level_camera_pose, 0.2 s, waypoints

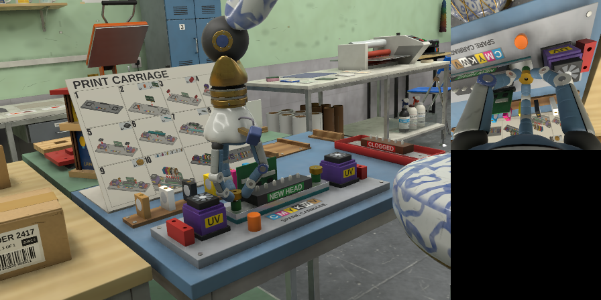R -3 252 711, -1 100 2, -99 -1 14, 19, tips 0 -17 146, 16 8 146, -15 9 146. Base. Camera 304, -2 24 97, 100 8 0
R499563428499600502401499514019t500500500i500500500m500500500 B500500500

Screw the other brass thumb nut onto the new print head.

R499563428499600503419498558004t501513494i482491490m515492492
